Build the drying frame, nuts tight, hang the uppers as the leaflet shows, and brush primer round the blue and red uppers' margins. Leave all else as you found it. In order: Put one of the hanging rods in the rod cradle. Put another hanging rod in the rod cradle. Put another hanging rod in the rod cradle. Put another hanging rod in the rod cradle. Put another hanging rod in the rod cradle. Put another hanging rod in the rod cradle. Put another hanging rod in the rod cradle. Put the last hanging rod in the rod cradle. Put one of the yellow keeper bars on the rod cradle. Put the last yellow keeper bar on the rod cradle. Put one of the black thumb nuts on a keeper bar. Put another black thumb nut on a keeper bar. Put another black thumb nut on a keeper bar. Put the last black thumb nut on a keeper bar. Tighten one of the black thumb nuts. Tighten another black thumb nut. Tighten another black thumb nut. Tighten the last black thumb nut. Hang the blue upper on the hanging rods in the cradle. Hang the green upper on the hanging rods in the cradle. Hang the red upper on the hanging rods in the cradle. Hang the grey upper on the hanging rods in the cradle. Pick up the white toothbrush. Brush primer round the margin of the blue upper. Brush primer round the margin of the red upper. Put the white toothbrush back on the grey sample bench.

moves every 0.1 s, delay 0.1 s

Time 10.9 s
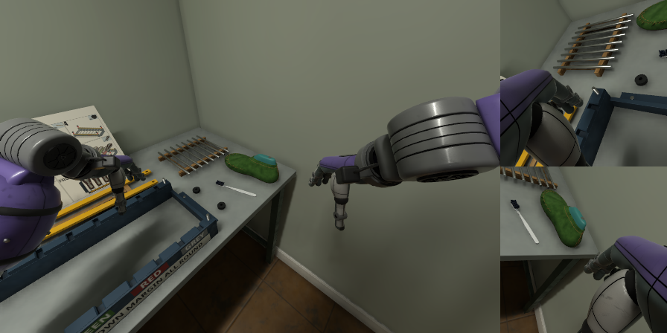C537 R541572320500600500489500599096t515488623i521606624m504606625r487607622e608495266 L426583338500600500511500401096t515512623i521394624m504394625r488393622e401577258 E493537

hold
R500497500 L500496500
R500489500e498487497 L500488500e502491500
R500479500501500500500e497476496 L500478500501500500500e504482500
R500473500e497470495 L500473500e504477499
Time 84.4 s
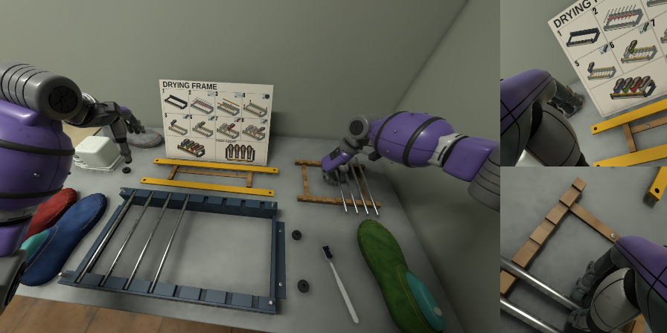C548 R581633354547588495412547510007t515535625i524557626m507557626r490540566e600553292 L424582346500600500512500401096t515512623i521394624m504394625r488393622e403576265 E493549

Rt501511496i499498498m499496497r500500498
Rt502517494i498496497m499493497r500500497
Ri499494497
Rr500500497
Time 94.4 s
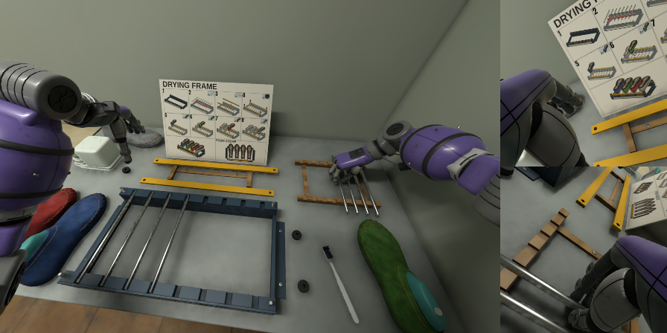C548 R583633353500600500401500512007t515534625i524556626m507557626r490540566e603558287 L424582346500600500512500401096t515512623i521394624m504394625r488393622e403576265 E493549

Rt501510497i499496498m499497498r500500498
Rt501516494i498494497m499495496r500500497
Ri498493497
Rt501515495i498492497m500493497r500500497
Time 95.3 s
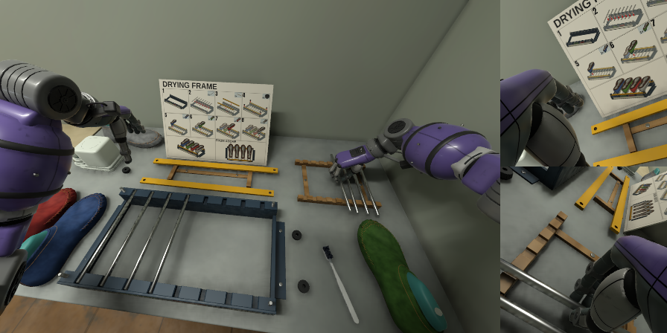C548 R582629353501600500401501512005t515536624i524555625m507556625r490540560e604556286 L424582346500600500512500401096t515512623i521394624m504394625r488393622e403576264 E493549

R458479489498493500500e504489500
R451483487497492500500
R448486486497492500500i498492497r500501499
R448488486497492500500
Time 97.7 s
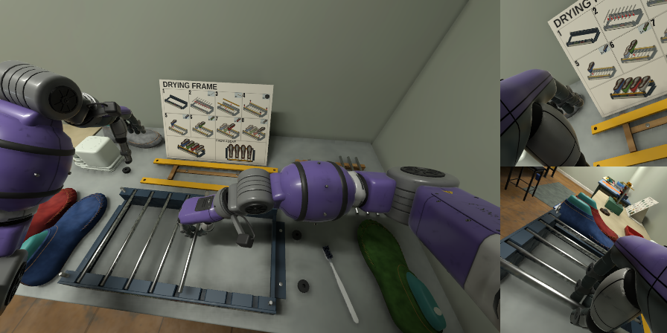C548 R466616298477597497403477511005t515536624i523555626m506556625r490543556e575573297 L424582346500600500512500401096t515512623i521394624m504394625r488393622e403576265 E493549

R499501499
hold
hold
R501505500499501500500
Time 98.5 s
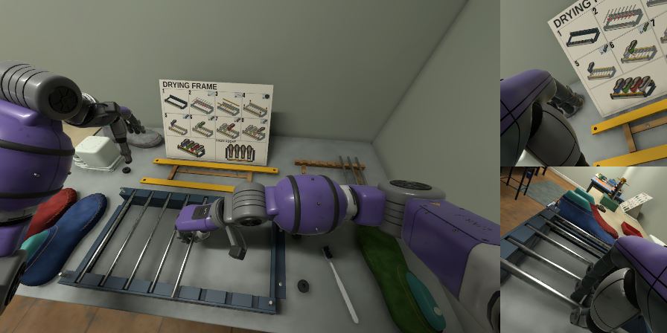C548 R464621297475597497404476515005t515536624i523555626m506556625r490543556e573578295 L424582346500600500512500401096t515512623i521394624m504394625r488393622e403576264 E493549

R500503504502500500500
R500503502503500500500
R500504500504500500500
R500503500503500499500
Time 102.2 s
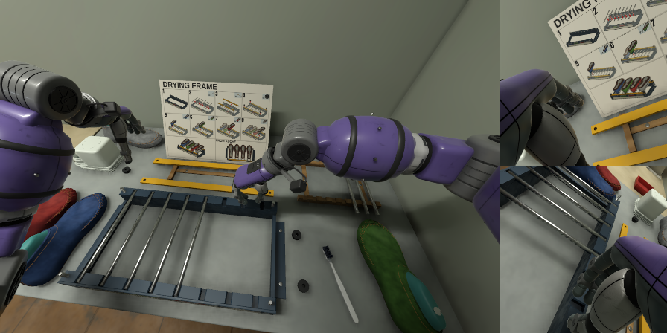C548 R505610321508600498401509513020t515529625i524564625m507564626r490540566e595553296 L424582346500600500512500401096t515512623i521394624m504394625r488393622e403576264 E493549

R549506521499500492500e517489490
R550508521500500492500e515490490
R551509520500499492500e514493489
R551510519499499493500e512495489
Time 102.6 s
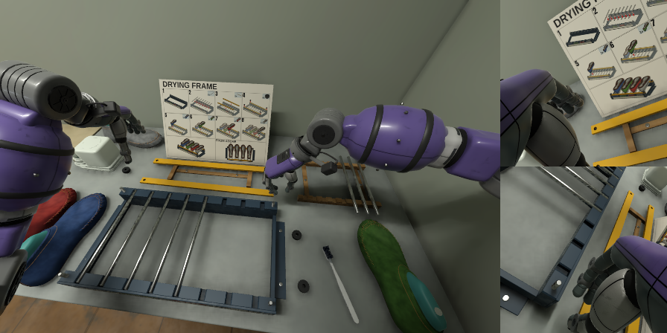C548 R527612330520598497403521513020t515529625i524564625m507564626r490540566e602548291 L424582346500600500512500401096t515512623i521394624m504394625r488393622e403576264 E493549

R551511518499500493500e510497491
R552511519500500493500e508497492
R550510519500500493500e505498495
R550510519499500493500e503498497
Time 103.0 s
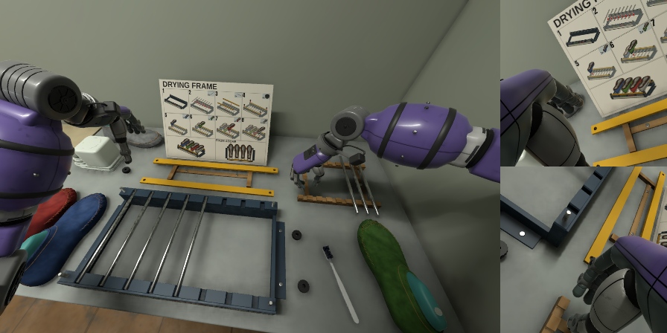C548 R550617338530595496405530511020t515529625i524564625m507564626r490540566e607547287 L424582346500600500512500401096t515512623i521394624m504394625r488393622e403576264 E493549

R551511519499500493500
R551510520500500493500
R551510519500499493500
R546509517500499494500
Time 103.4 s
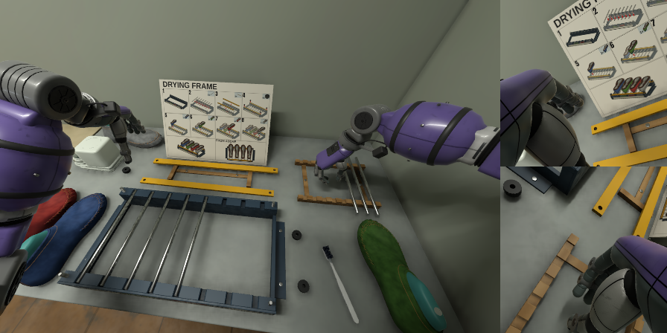C548 R572621346539592495409539511020t515529625i524564625m507564626r490540566e607547286 L424582346500600500512500401096t515512623i521394624m504394625r488393622e403576264 E493549

R539508514500500494500
R527506510500500495500
R512503505
hold
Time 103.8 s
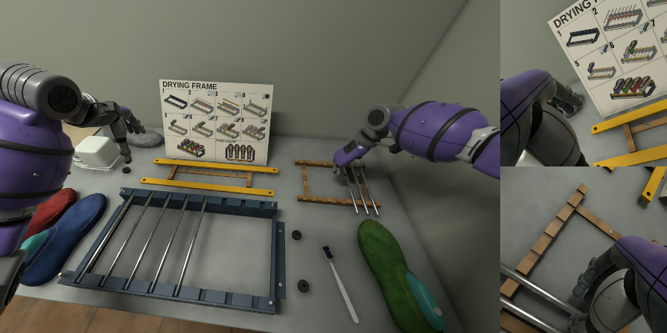C548 R589624352546589495412546510020t515529625i524564625m507564626r490540566e605548288 L424582346500600500512500401096t515512623i521394624m504394625r488393622e403576264 E493549

R499500500500500500500
hold
hold
R500510500
R500520501
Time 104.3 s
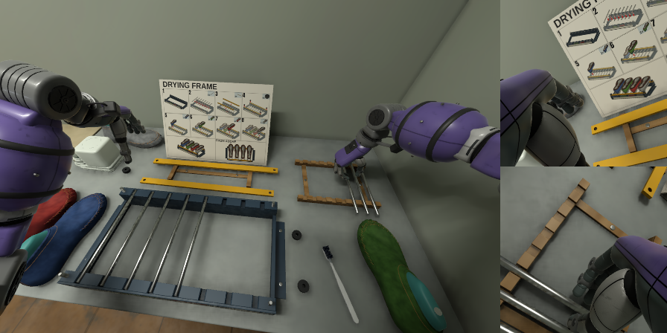C548 R590624352547588495412547510020t515529625i524564625m507564626r490540566e605548288 L424582346500600500512500401096t515512623i521394624m504394625r488393622e403576265 E493549

R499522501
R499516501e495504503
R500508500
hold
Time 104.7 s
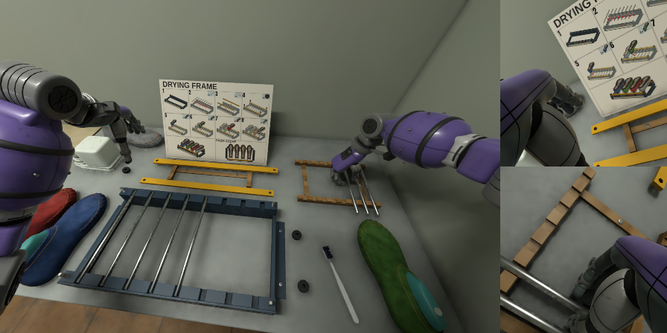C548 R590632353547588494412547510020t515529625i524564625m507564626r490540566e603552290 L424582346500600500512500401096t515512623i521394624m504394625r488393622e403576264 E493549

hold
Rt500504499i500498500m500496499
Rt500506499i500496500m500494499
Rt500506500i500496500m500494500
Ri500496500m500495500
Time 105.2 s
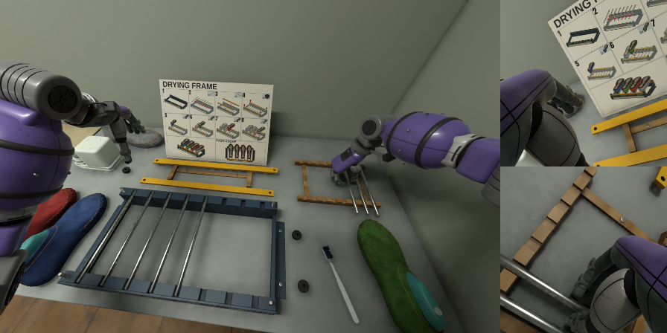C548 R590633353547588495412547510015t515532624i524563625m507561625r490540566e603551290 L424582346500600500512500401096t515512623i521394624m504394625r488393622e403576265 E493549

Rt500503500i500495500m500495500
Rm500499500
Rt500500499i500495500
Rt500502500i500499500m500498500
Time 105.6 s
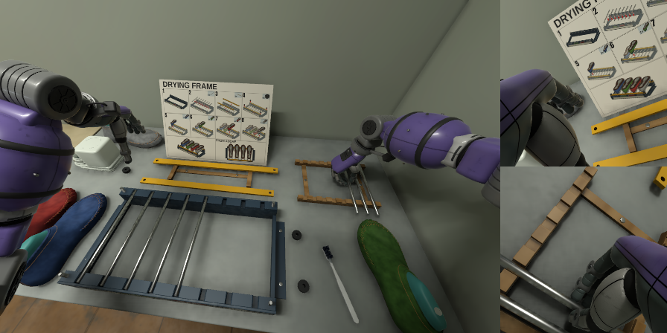C548 R590633353547588495412547510007t515535625i524558625m507557626r490540566e603551290 L424582346500600500512500401096t515512623i521394624m504394625r488393622e403576265 E493549

Rt500507498i499498499m499495498
Rt501513496i499496498m499493497r500500497
Rt501516495i499493497m499492496
Rr500500497
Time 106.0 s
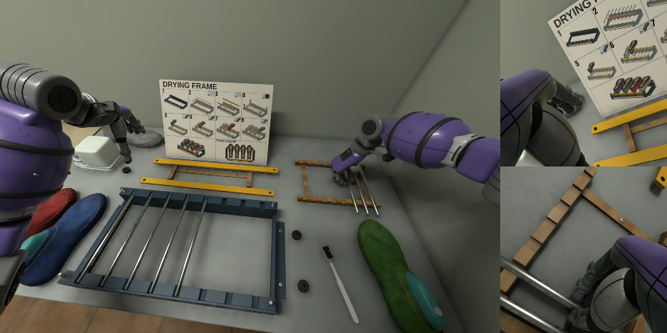C548 R590633353547588495412547510006t515536624i523557625m506556626r490540565e603551290 L424582346500600500512500401096t515512623i521394624m504394625r488393622e403576265 E493549

R499498500r500500497
R496486498
R490473495r500500497
R476473486500499500500
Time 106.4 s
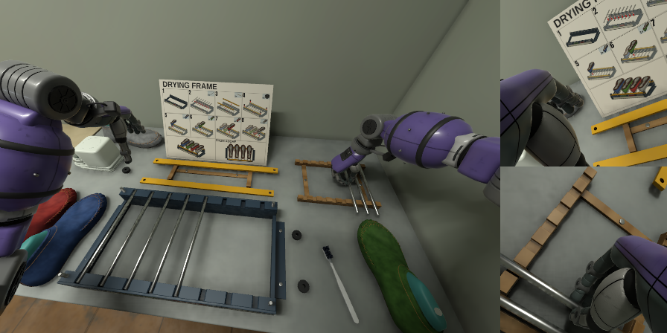C548 R589631352547588495412547510005t515537624i524556625m506556626r490541561e603550289 L424582346500600500512500401096t515512623i521394624m504394625r488393622e403576264 E493549

R462479478r500501497
R454484474499499499500
R452485474498498499500e500493502
R451486473r500501498
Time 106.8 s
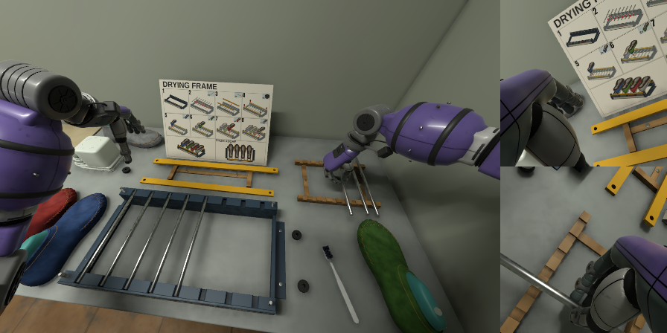C548 R575621344547588495413548509005t515537624i524556625m506556626r490541558e607547286 L424582346500600500512500401096t515512623i521394624m504394625r488393622e403576265 E493549

R452486473499499500500
R451486472499498500500
R452486473
R452487474499499500500e484499516
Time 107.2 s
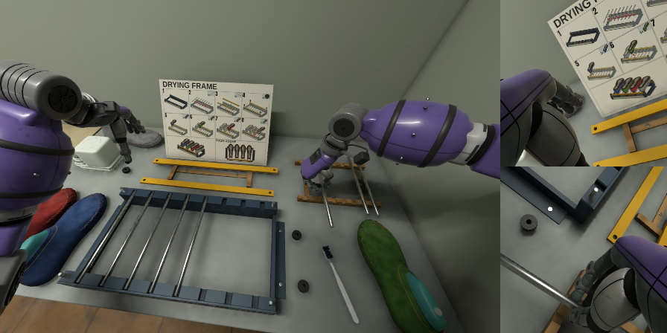C548 R554615333548587496413549506005t515537624i524557625m506556626r490542556e605545289 L424582346500600500512500401096t515512623i521394624m504394625r488393622e403576265 E493549

R451486474499499500500e480498519
R453486474498499499500
R452487473498499500500
R451489473499499501500
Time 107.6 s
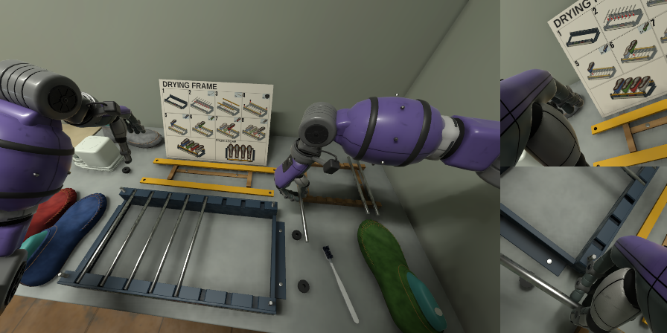C548 R533609321549587495413550504005t515537624i524557625m506556626r490542556e597545296 L424582346500600500512500401096t515512623i521394624m504394625r488393622e403576265 E493549

R451492473499499502500
R450496474499500504500e467505517
R450500475500501506500
R450505476500502508500
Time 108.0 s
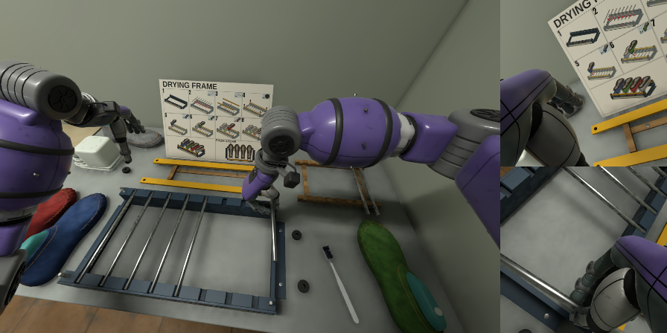C548 R512606310547588495412547502005t515537624i524556625m506556626r490542556e584547305 L424582346500600500512500401096t515512623i521394624m504394625r488393622e403576265 E493549

R451510477500503510500
R452514479500504512500
R454516480500504512500
R464518484500503510500e481519498
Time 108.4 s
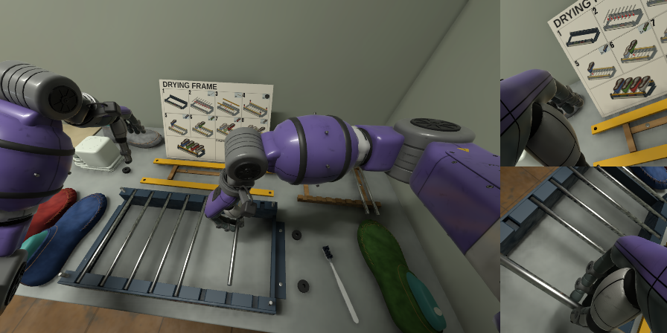C548 R490610300534594493406535506005t515537624i524556625m506556626r490542556e570555308 L424582346500600500512500401096t515512623i521394624m504394625r488393622e403576264 E493549

R473520488500503508500
R487512495
R496505498
hold
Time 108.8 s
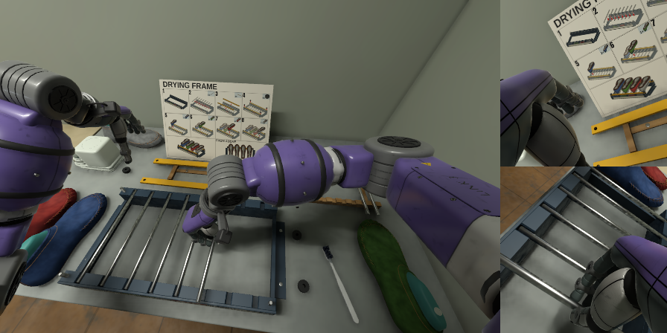C548 R478617295524597492404525510005t515537624i524556625m506556626r490542556e564562307 L424582346500600500512500401096t515512623i521394624m504394625r488393622e403576265 E493549

hold
hold
hold
R501507501501499500500
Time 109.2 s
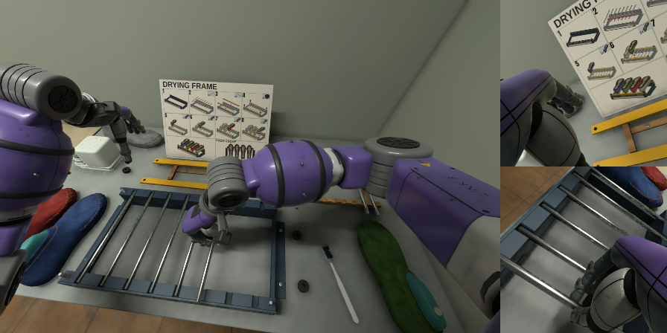C548 R478617295524597492404524510005t515537624i524556625m506556626r490542556e564562307 L424582346500600500512500401096t515512623i521394624m504394625r488393622e403576264 E493549

R501514501
R501512504
R500505506
R500504505503500500500
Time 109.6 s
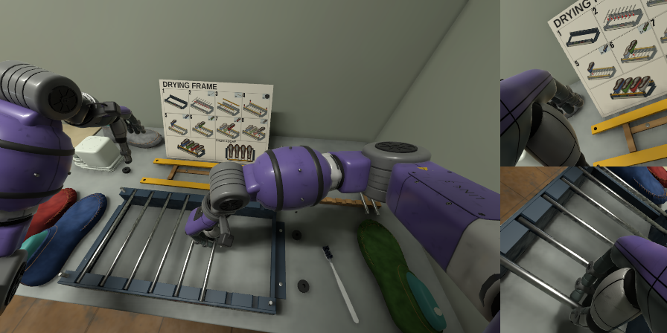C548 R478622296524597493403524509005t515537624i524556625m506556626r490542556e564564306 L424582346500600500512500401096t515512623i521394624m504394625r488393622e403576264 E493549

R500506501505500500500t502514495i498492497r500501500
R500504499504500500500
R500501500
hold
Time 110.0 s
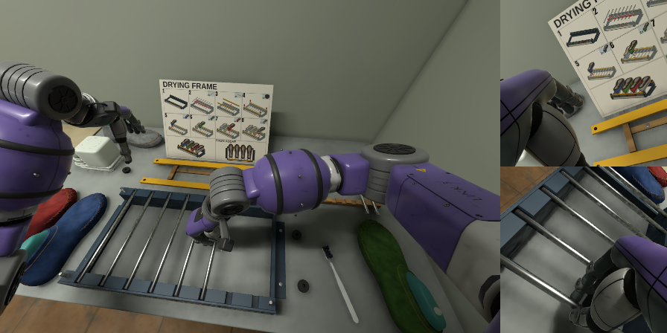C548 R478623297524597498403524510005t515536624i524556625m506556625r490543556e564565306 L424582346500600500512500401096t515512623i521394624m504394625r488393622e403576265 E493549

hold
Rt501507498i499496499m500496498
Rt500501500i500501500m500500501
Rt500499500m500501500
Rt500499500i500502500m500502500
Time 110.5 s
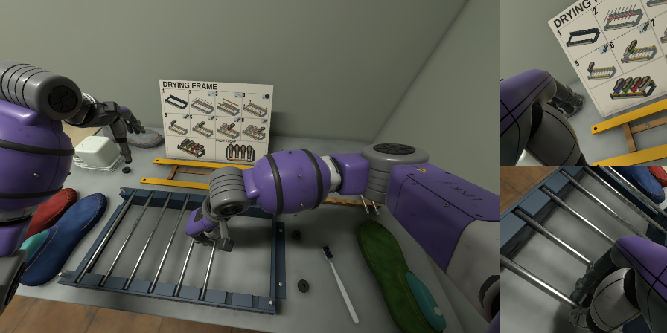C548 R478623297524597498403524510007t515535625i524557625m506557626r490543556e564565306 L424582346500600500512500401096t515512623i521394624m504394625r488393622e403576265 E493549

Rt500498500i500502500m500502500
R500501500t500498500i500503500m500503500
Rt500494500i500505500m500506500r500498504
Rt500496499i500505500r500499505
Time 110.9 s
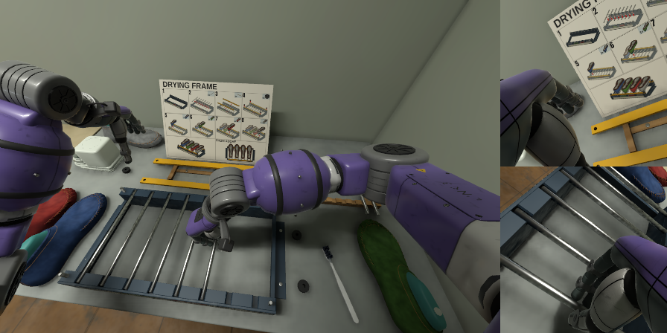C548 R478623297524597498403524510012t515533625i524560625m506560626r490543556e564565305 L424582346500600500512500401096t515512623i521394624m504394625r488393622e403576264 E493549

Rr500499505
Rr500499506
hold
Rr500499504
